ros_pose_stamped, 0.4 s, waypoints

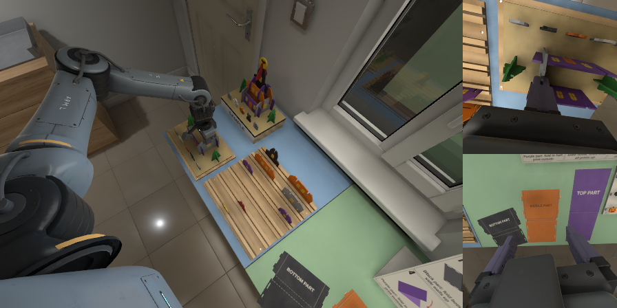R 371 -385 254, 0 0 -100, 0 -100 0, 94. L 430 450 89, 0 0 -100, 15 99 0, 3. Base. Head 47 63. Camera 203 47 838, 31 34 -89, 74 -68 0
right_pose: {position: {x: 0.3707, y: -0.3846, z: 0.2540}, orientation: {x: -1.000, y: 0.000, z: -0.001, w: 0.002}}
right_gripper: {position: 0.0940}
left_pose: {position: {x: 0.4301, y: 0.4500, z: 0.0893}, orientation: {x: -0.075, y: -0.997, z: 0.000, w: 0.000}}
left_gripper: {position: 0.0027}
base: {forward: 0.0000, left: 0.0000, turn_left: 0.000}
head: {pan: 0.828, tilt: 1.098}

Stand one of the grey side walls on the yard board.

right_pose: {position: {x: 0.3705, y: -0.3851, z: 0.2542}, orientation: {x: -1.000, y: 0.000, z: -0.001, w: 0.001}}
left_pose: {position: {x: 0.4296, y: 0.4493, z: 0.0883}, orientation: {x: -0.075, y: -0.997, z: 0.000, w: 0.000}}
left_gripper: {position: 0.0287}
head: {pan: 0.827, tilt: 1.098}
